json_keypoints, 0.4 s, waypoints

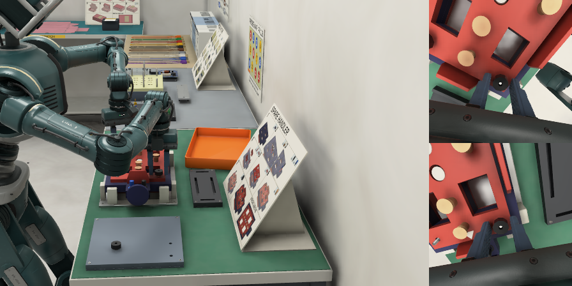R 428 -72 74, 0 0 -100, 100 -7 0, 32. L 308 156 74, 0 0 -100, -95 -32 0, 32. Base. Camera 427 -1732 763, 9 94 -34, 100 -9 2
{"right": {"points": [427.4, -71.8, 194.3, 401.8, -70.4, 74.2, 454.0, -73.9, 74.4]}, "left": {"points": [307.5, 156.1, 193.9, 283.1, 147.2, 73.9, 332.7, 164.0, 74.0]}, "base": [0.0, 0.0, 0.000]}

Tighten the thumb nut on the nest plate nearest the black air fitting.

{"right": {"points": [427.2, -71.3, 194.3, 402.4, -78.3, 74.2, 453.5, -66.9, 74.4]}, "left": {"points": [307.4, 155.9, 193.9, 286.5, 140.4, 73.8, 329.3, 170.6, 73.9]}, "base": [-0.1, -0.1, 0.000]}
